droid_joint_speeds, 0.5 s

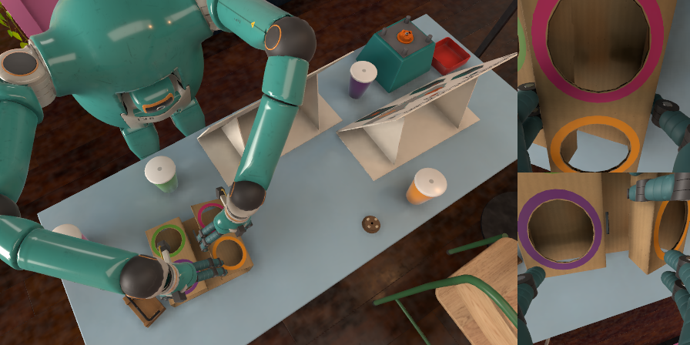R joints 108 53 -77 77 102 -75 -40, 605 -107 857, 2 25 -97, 6 97 25, 118, tips 0 -68 145, 12 67 147, -12 67 146. L joints 138 37 -131 89 -31 34 125, 529 -5 813, -3 -34 -94, 6 94 -34, 83, tips 0 50 146, 12 -51 147, -12 -51 147. Torso joints 394. Base. Camera 786 -31 1706, -38 20 -90, 48 88 -1

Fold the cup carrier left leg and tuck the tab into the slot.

[-0.06, 0.01, 0.00, 0.05, -0.02, 0.06, 0.02, 0.06, 0.000, 0.000, 0.000, 0.000, 0.000, 0.000, 0.000, 0.000, 0.000, 0.00, 0.00, 0.00, -0.01, 0.00, 0.00, 0.00, 0.46, 0.000, 0.000, 0.000, 0.000, 0.000, 0.000, 0.000, 0.000, 0.000, 0.000, 0.000, 0.000, 0.000]
